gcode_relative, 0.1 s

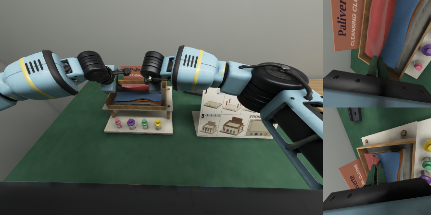R 613 38 1029, 57 0 -82, -82 0 -57, 4. L 609 230 1031, 58 0 -82, -82 0 -58, 6. Base. Camera 163 2 1370, 67 1 -74, 2 -100 0

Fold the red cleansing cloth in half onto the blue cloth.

T1 G91 G1 X-4.0 Y0.3 Z-3.8 A0.0 B0.0 C0.0 S0.0
T2 G91 G1 X-4.0 Y-0.3 Z-3.8 A0.0 B0.0 C0.0 S7.1
